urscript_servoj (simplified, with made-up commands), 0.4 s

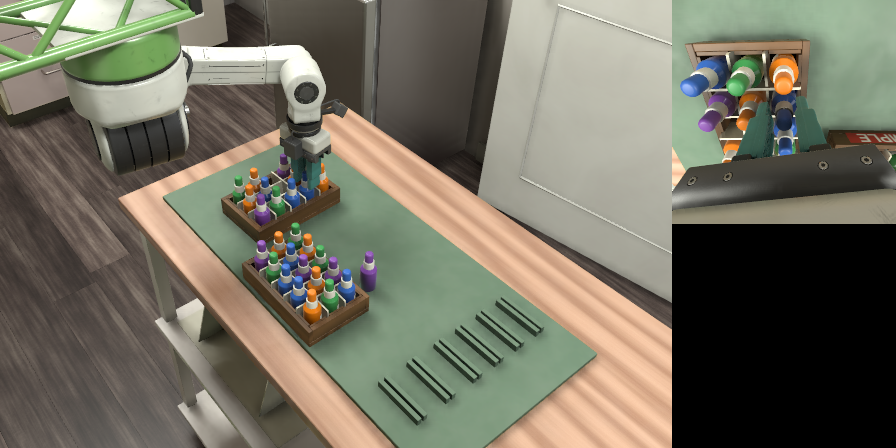R joints -79 73 101 102 -71 -84 142, 716 170 96, 0 0 -100, 20 -98 0, 28. Torso joints 604. Base. Camera 63 -747 992, 46 58 -67, 78 -62 0
servoj([-1.3742, 1.2769, 1.7543, 1.7839, -1.2407, -1.4592, 2.4829])
rq_move(178)
set_torso([0.604])
set_base([0.000, 0.000, 0.0000])

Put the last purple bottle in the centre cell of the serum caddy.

servoj([-1.3777, 1.2874, 1.7442, 1.7949, -1.2521, -1.4687, 2.4795])
rq_move(184)
set_base([0.000, 0.000, 0.0003])
